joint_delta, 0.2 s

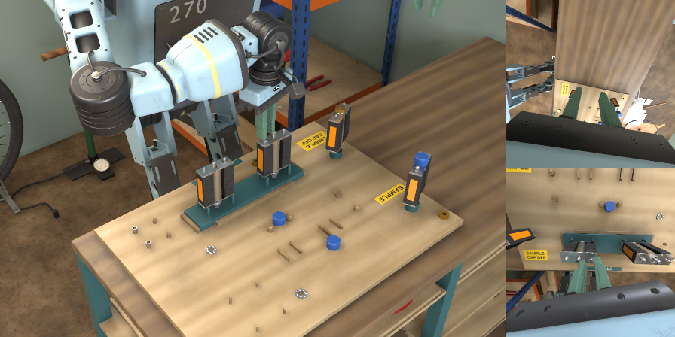R joints 87 25 -80 113 79 -99 70, 378 -67 1001, 0 0 -100, 26 -96 0, 15. L joints 102 53 -64 104 96 -114 -37, 436 299 1177, 0 0 -100, 100 1 0, 32. Torso joints 500. Base. Camera 1187 -723 1762, -61 47 -64, 61 79 0

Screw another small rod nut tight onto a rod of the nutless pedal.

R511502487501506511214500 B500500500
